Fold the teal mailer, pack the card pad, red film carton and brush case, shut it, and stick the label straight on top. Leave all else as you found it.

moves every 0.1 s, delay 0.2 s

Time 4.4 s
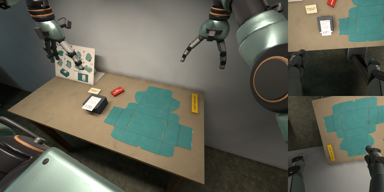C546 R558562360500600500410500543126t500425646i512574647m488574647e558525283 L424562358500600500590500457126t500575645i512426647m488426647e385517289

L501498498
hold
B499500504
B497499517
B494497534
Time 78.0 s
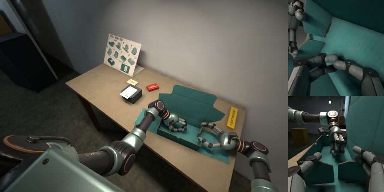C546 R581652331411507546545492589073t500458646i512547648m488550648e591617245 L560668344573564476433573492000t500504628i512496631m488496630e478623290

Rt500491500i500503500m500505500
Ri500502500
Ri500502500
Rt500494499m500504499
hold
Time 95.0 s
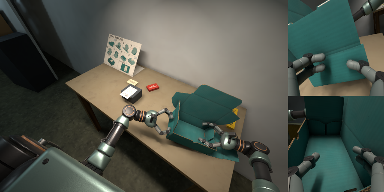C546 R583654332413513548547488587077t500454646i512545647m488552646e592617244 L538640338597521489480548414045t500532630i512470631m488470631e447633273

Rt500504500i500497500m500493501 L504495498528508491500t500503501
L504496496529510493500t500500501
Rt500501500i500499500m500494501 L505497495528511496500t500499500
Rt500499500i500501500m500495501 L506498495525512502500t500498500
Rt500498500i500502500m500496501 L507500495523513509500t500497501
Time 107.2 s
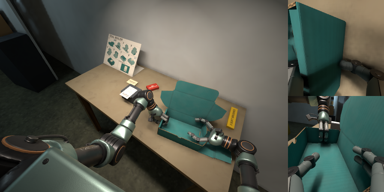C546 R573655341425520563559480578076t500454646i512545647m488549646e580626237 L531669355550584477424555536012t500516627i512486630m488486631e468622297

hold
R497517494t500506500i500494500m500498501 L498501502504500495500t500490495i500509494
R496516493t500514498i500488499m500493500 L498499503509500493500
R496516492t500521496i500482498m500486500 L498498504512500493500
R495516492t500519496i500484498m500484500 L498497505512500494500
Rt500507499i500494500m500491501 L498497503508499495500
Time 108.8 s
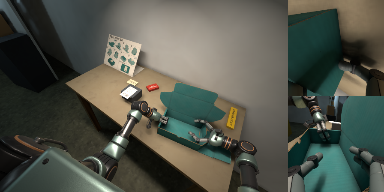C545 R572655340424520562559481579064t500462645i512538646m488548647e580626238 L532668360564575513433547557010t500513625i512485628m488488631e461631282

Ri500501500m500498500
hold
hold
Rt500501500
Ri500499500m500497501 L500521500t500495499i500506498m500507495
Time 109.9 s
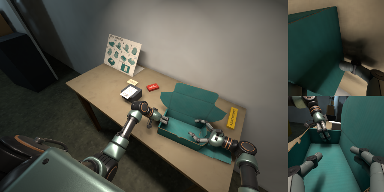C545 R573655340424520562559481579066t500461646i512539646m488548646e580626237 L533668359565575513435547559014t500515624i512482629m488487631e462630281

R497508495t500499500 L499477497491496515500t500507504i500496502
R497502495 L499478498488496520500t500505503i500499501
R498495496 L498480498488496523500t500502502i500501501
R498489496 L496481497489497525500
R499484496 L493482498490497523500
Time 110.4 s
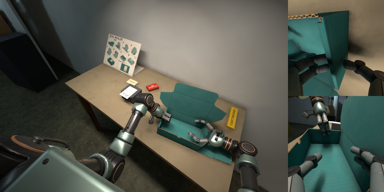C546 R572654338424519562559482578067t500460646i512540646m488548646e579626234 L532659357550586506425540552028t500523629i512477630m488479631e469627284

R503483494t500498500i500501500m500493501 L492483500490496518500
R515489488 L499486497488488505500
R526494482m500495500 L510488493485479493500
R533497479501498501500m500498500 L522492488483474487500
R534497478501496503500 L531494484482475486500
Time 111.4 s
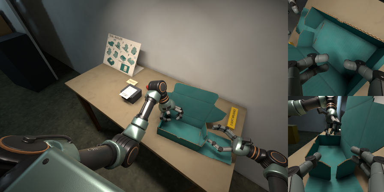C546 R592646323417509555554487583066t500458646i512541646m488541647e594621229 L545649347548585476412547490028t500523629i512478630m488478631e481619293

L509533494499500497500
L503528497
R497498499 L500523498
L498519499502500501500
L499521499502500502500
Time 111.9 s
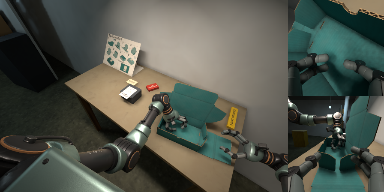C546 R600645316412502547546488588066t500458646i512541646m488541647e600615234 L554667343553580473415551485028t500523629i512478630m488478631e482620290

L500521500t500504503
Lt500506505
Lt500508506
Lt500510507
Lt500511507
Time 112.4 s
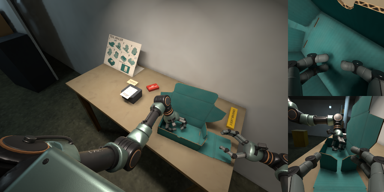C545 R600645317412502547546488588066t500458646i512541646m488541647e602615237 L554669345549584475413547486022t500517625i512478630m488478631e484619293

Lt500512508
R501502504 Lt500513508
R501502505 Lt500513508
R501502505 Lt500514507
Lt500514507
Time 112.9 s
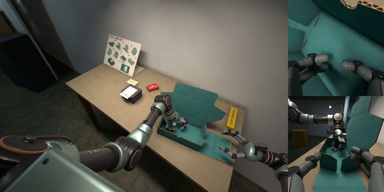C545 R600645317412502547546488588066t500458646i512541646m488541647e601615237 L554669345548584475413546486024t500519627i512478630m488478631e484619293

hold
hold
Rt500498501i500502501m500502501
Rt500490502i500510502m500509502 Lt500513505
Rt500479502i500519502m500516502
Rt500474501i500528500m500526500
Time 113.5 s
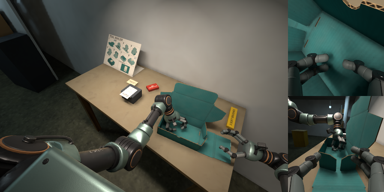C545 R600645318412502547546488588068t500457646i512542647m488542647e601615238 L554669346548584476412546485026t500521629i512478630m488478631e484618293

Rt500476498i500521499 Lt500512504
Rt500487498i500515498m500516498
Rt500493498i500507498m500509498
Ri500504499
Lt500511504
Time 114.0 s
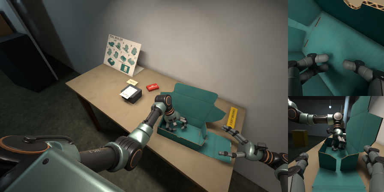C545 R600645318412502547546488588126t500427646i512571647m488570648e601615238 L554669345548584475412546485026t500522628i512478630m488478631e484618293

R499502504498500499500t500508500i500492500m500492500
R498505506496499497500t500512500i500488500m500488500
R498507507495499496500t500511500i500489500m500489500 Lt500511505
R497508508495499496500t500509499i500490499m500490499
R497509508494499496500t500507499i500489499m500490499 Lt500510505
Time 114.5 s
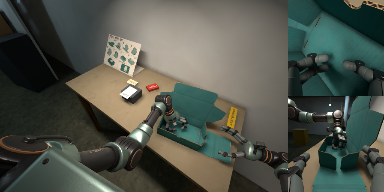C545 R600646319411506546545490589113t500434646i512564647m488564647e601615238 L554669345548584476412546486026t500522627i512478630m488478631e484618293

R497508508494499496500t500506500i500489500m500489500
R497508508494499495500t500506500i500488500m500488500
R497508508494499495500t500507500i500487496m500488497
R497508508494499496500t500508499i500488492m500488493 Lt500509505
R497508508494499496500t500508500i500487486m500487487
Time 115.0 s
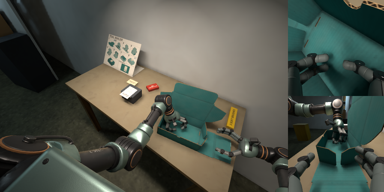C545 R598650321412518543543495590088t500444646i512548647m488549647e600614240 L554669345548584475412546485026t500522627i512478630m488478631e484618293

R497509508495499496500t500509498i500495493
R497509508495499495500t500509495i500496493m500496493 Lt500509505
R497507507495500496500t500510491i500498495m500498495
Rt500510488 Lt500509505
R495505505t500504493i500499498
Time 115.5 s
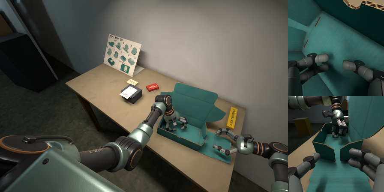C545 R597655324413528540541500591059t500457642i512534634m488533633e600613243 L554669345548584475412546485026t500521627i512478630m488478631e484618293

R487510509t500502495 Lt500509505
R480513512t500502496
R478512514t500503500i500499500m500499500 Lt500508505
R481509512t500502502i500497499m500497499
R486506510t500501499i500499500m500500499
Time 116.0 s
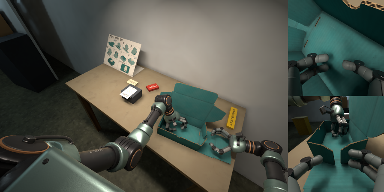C545 R590658327413530540542501591050t500465631i512532631m488532631e596614245 L554669345548584475412546485025t500521627i512478630m488478631e484618293

R491504508i500501500m500501500
R493502507
R492502507i500501500
R492502507t500500499 Lt500509505
R502499502
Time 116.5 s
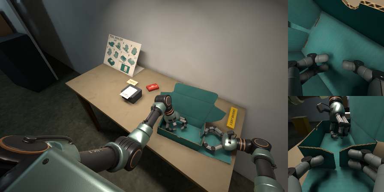C545 R584660330413530540542501591048t500467630i512532630m488532630e592616247 L554669345548584475412546485025t500520627i512478630m488478631e484619293

R521494492
R536492485498500497500
R542493482496500493500
R542496481492499484500
R542499480487499474500 Lt500510505
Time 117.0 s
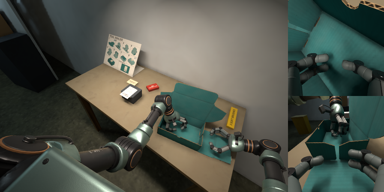C545 R593658326414533539542501591048t500467629i512532630m488532630e596615244 L554669345548584475412546485025t500520627i512478630m488478631e484619293

R539502480484500468500
R536505480482501466500
R532508482482501465500
R527513483482500465500
R520519486483500466500
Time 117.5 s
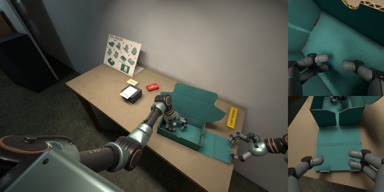C545 R614659314444579525543502590048t500467629i512532630m488532630e601616236 L554669345548584475412546486025t500520627i512478630m488478631e484619293

R513525488484500467500
R507523492487500472500
R503514497492500485500
hold
hold
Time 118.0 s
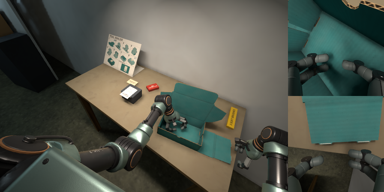C545 R623669305495600502545501589048t500467629i512532630m488532630e590622236 L554669345548584475412546485025t500520627i512478630m488478631e485619293

hold
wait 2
R499501503
Lt500510505
hold
hold
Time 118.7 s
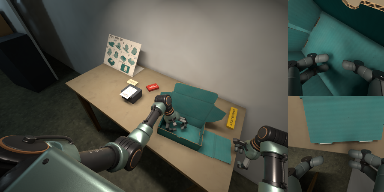C545 R624669305497600500545501589048t500467629i512532630m488532630e588623237 L554669345548584475412546485025t500520627i512478630m488478631e484619293

R500510505499500498500
R499518507499500496500
R496514507
R494506507
R493503506
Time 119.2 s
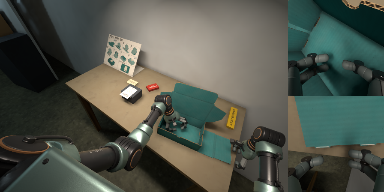C545 R623673306500600500545500589048t500467629i512532630m488532630e586623238 L554669345548584475412546486025t500520627i512478630m488478631e484619293

R493503506i500501501
R495502505
hold
hold
R497497505m500500501 L499521499
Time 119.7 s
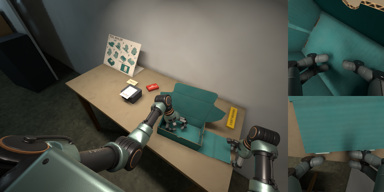C545 R621673308501600500546500589047t500467629i512532630m488532630e584624239 L554669346548584476412546486025t500521627i512478630m488478631e484619293

R497491505500498501500 L499522499
R496488505505498508500
R495488506512499514500
R494492507520505514500
R492494508527511511500
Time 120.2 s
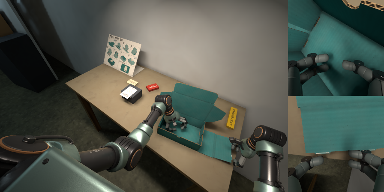C545 R620669308494600505545498589048t500467629i512532631m488532631e586623238 L554669346548584476412546486025t500520627i512478630m488478631e485618294

R490496507529514509500
R491496507526513511500
R492496506514507520500
R495496506502498528500
R496497507495493531500
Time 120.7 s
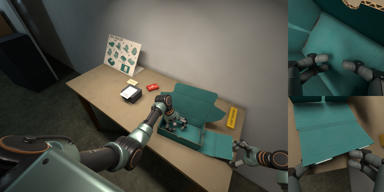C545 R616666311479584551565473571048t500467629i512533631m488532631e593626214 L554669346548584476412546486025t500520627i512478630m488478631e485618294

R496497507495491528500
R496498508506489514500
R497501509520488498500 Lt500509505
R497503508527489489500
R496503508529490487500
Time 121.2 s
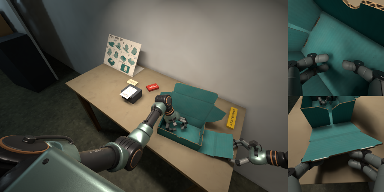C545 R612663313441566547559496581048t500467629i512533631m488532631e601620222 L554669345548584476412546485025t500520627i512478630m488478631e485618293

R494502509529490489500
R492501510529489491500i500499499 Lt500509506
R489498511530489493500
R486495513529490495500
R484492514521492498500
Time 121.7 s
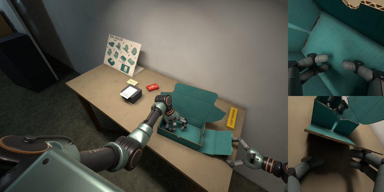C545 R609663317441546566538443573048t500467629i512532631m488532631e599622215 L554669346548584476412546486025t500520627i512478630m488478631e485618294

R483490515514493500500
R490494511506496500500
R496499506
hold
Ri500500501
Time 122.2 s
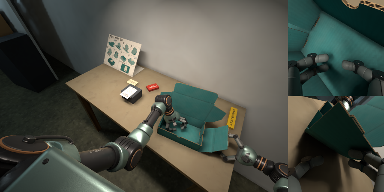C545 R602658321434527570529423557048t500467629i512532630m488532631e595624219 L554669346548584476412546486024t500520627i512478630m488478631e485618293

hold
hold
R501502504
R501503504
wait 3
R493493509502498494500
R485486514504497487500 Lt500510505
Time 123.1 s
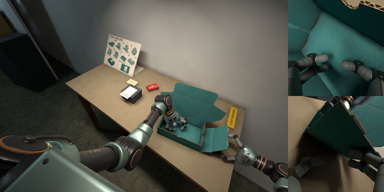C545 R602658321434527570529423557048t500467629i512532631m488532631e595624219 L554669346548584476412546486024t500520627i512478630m488478631e485618294

R479484518504497479500
R478486518502497474500
R478488519501497470500i500501500
R478491518500497468500 Lt500510506
R479495516500496468500
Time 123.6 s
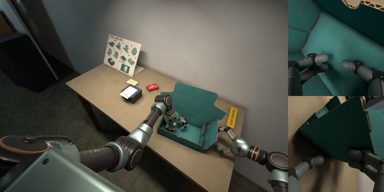C545 R594651327443544569499416554048t500467629i512531631m488532631e591626218 L554669346548584476412546486025t500520627i512478630m488478631e485618294

R479498514499493469500
R482503511497489470500
R485508509496485473500
R488512508501480478500
R492514507507477483500
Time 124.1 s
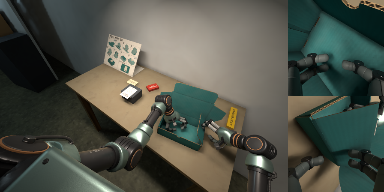C545 R584649333467570563447431549047t500467629i512531630m488532631e573631226 L554669346548584476412546486025t500520627i512478630m488478631e485618294

R495515506510476486500i500502501
R496514506510477488500i500501501
R499510505507485492500
hold
R501504503i500499500
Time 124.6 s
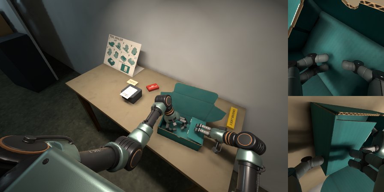C545 R579654335463571560417446512048t500467629i512533631m488532631e568631231 L554669346548584476412546486024t500520627i512478630m488478631e485618293

hold
Ri500498500
hold
R501505503496501500500t500504500m500495499
R500509504489502499500
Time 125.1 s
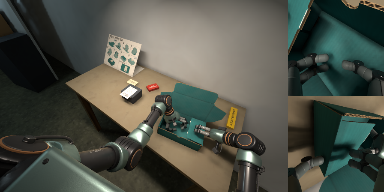C545 R580655335463571560416447510049t500467629i512534631m488532631e569631230 L555669346548584476412546486024t500520627i512478630m488478631e485618293

R500513505483503498500
R500516505480504498500m500495500
R500520505479504498500t500501500m500495500
R501521504478503496500
R502522502479502495500t500502500i500497500m500498500 Lt500511505
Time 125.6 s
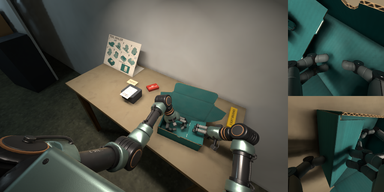C545 R580660334467584543416454527042t500470629i512533631m488526630e566628239 L554669346548584476412546486024t500520627i512478630m488478631e485618294

R503521502481502495500t500504499i500497499m500498499
R504517501485501495500i500497499m500497499
R504513501489501496500t500504499i500497499m500496499 Lt500511506
R504510501493500497500i500497499
R504507501497500498500t500503499m500496499
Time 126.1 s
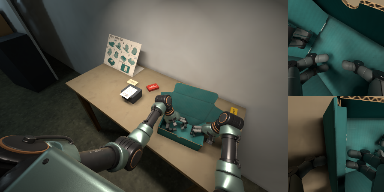C545 R580669333476596515414472542036t500474628i512529630m488526630e565622252 L555669345548584476412546485025t500520626i512478630m488478631e485618293

R503506501499500499500t500503499i500497499m500495499
R503504502t500503499i500497499m500495499
R505503501500500502500t500503499i500497499m500494499
R507502500502500506500t500503499i500497500m500493499
R508501499504500509500t500503500i500496500m500492499
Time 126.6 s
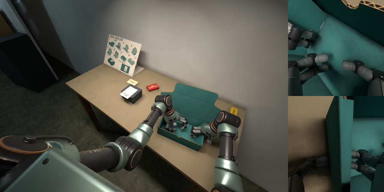C545 R581671333478597511413475543030t500478627i512526629m488524629e565621254 L555669345548584476412546485025t500520627i512478630m488478631e485618293

R509501499505501511500t500503500m500491498
R509500499505501511500t500504499i500494498m500489496
R510500499505500511500
R511500498506500511500t500503499i500492497m500487495
R513499498506501512500
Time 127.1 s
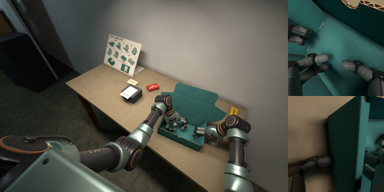C545 R582670332463591518418459540026t500483626i512527631m488526632e572622250 L555669345548584475413546485024t500520627i512478630m488478631e485618293

R512500498504501510500t500501500i500491496m500486494
Rt500501500
R509501499501500502500i500490495m500485492 Lt500514506
R509501499501500501500i500490495
Rt500501500i500490495m500486492
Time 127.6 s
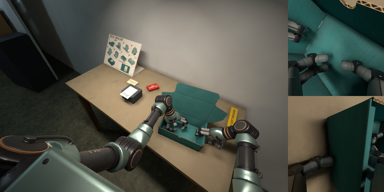C545 R583669331451584523425445538022t500487625i512526631m488525633e578622247 L555669345549584475413547485022t500518626i512478630m488478631e485618293

Rm500486492 Lt500515506
hold
Lt500516506
hold
Lt500516506
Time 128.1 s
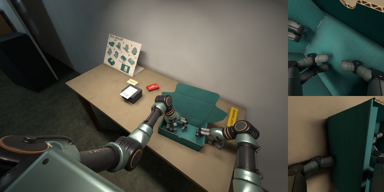C546 R584669331450584524425445537020t500487625i512525630m488523632e578622247 L555669345549584475413547485023t500518626i512478630m488478631e485618293

hold
R507504500498501496500 Lt500516506
R505507501495501490500
R503509502493500486500 Lt500516506
R502511503492500485500t500501500m500488495
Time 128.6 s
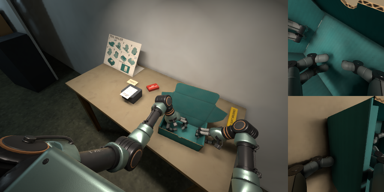C545 R583670331454586522423449538019t500487625i512524629m488523631e577622247 L556669345549584476413547486024t500519626i512478630m488478631e485618293

R500514504491501484500i500494498m500489496
R499515504491501484500i500495499m500490497
R499512504493501489500t500505499i500492499m500488497
Ri500493500
R500506502499500501500t500507498m500489498
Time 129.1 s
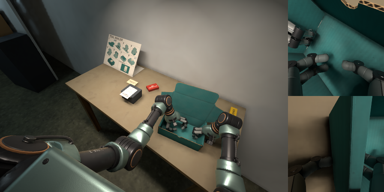C545 R583673332480597511413477543019t500485625i512521628m488521629e566621253 L555669346549584476413547486024t500520626i512478630m488478631e485618294

R500502502501500503500
R501501502502500506500
R502501502503500508500t500510496i500493498m500488497
R502500502504500509500
R502500502504500509500
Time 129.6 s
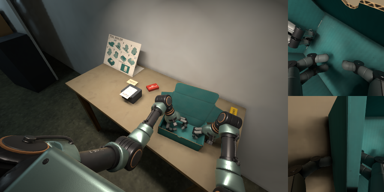C545 R583672332477596512414474543018t500485626i512520630m488519631e566621253 L555669345549584476413547486025t500520626i512478630m488478631e485618293

R502499502505500510500t500510495i500492497m500488496
R502499502505500510500t500508495i500494498m500490496 Lt500514506
R501499502505500510500t500506497m500492497
R501498502505500510500i500496499m500492497
R502499502504500510500t500506497
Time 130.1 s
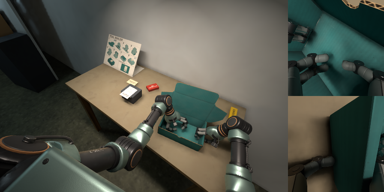C545 R583671332462590519419457540010t500489625i512517630m488515632e572622250 L555669345549584476413547486025t500520626i512478630m488478631e485618293

R502499502504501510500t500507496m500492496
R502500502504501508500t500508495i500494497m500490495
Rt500510494i500493496m500489494 Lt500513506
Ri500492495m500488493
Rt500510494
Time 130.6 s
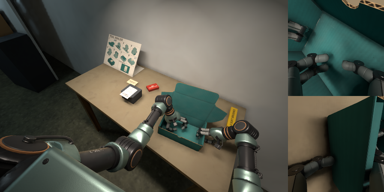C545 R583670332451583525426445537011t500488626i512517631m488516633e577622247 L555669345549584476413547486025t500520626i512478630m488478631e485618293

hold
hold
R504500503508500497500
R506499504515500492500
R506500505519500490500
R506502506521500490500 Lt500513507
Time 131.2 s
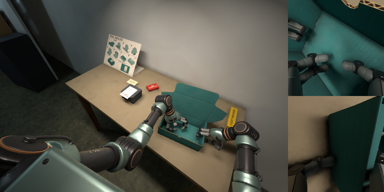C545 R584670332454584530423446534009t500490625i512517631m488515633e577623245 L555669345549584476413547486024t500519626i512478630m488478631e485618293

R506506506520500490500
R506512506518500491500t500506497i500491496
R504517504515499493500
R503523502511499495500t500504501i500489496m500487491
R502524501507499497500
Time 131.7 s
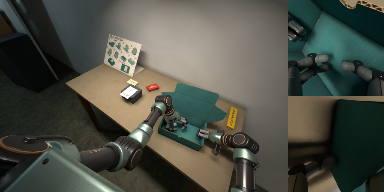C545 R586668336468577556415451518008t500492622i512519629m488515633e572629234 L556669346549584476413547486023t500518626i512478630m488478631e485618294

hold
Lt500515506
hold
Lt500516506
hold
Rt500502501i500491498m500490494
R499520501t500501500i500497499m500496498
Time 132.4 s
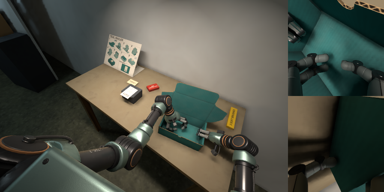C545 R587668337470575559414452517008t500492622i512520629m488515633e571630233 L556669346550583476413548487023t500518626i512478630m488478631e486618295

R497515502t500499500i500501500m500501500
R496509502t500498501i500502500m500502500 Lt500517506
R495502502t500496501i500502500m500504500
R494493500500500498500t500495501i500503500m500505499
R493485499494501498500t500490506i500504501m500507499 L496520499
R495479500486503498500t500489506m500504498 L497513499498502495500t500514506
